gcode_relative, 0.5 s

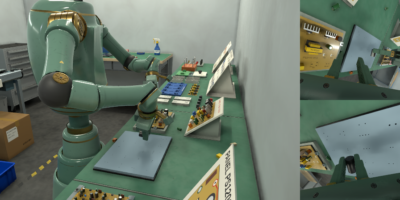R 328 -287 874, -1 42 -91, -36 -85 -39, 21. L 367 -74 925, 0 -65 -76, -16 -75 64, 34. Base. Camera 297 -1138 1306, 5 95 -32, 100 -5 0

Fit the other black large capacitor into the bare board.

T1 G91 G1 X21.7 Y108.1 Z13.9 A3.0 B28.2 C-40.0 S15.8
T2 G91 G1 X-6.1 Y-11.6 Z-1.1 A-2.9 B5.2 C5.6 S33.8
